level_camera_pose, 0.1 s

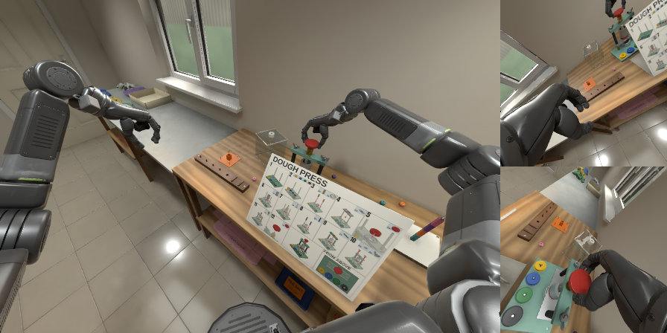R 254 386 567, 0 100 0, -64 0 77, 46, tips 14 16 124, 24 77 125, 6 77 125, -10 43 56, -22 41 51. L -323 299 443, 0 100 0, -64 0 -77, 27, tips 15 -26 125, 24 -68 125, 6 -68 125, -10 -40 66, -21 -39 59. Base. Head -15 42. Camera 639, 0 68 74, 100 0 0
R563597392500600500436500577046t500500500i500500500m500500500r500500500l500500500 L419575361500600500436500423027t500500500i500500500m500500500r500500500l500500500 B500500500 E500500

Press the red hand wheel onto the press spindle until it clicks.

R563599392501600500436501577031t506547482i497474493m499475491 Ll500500499
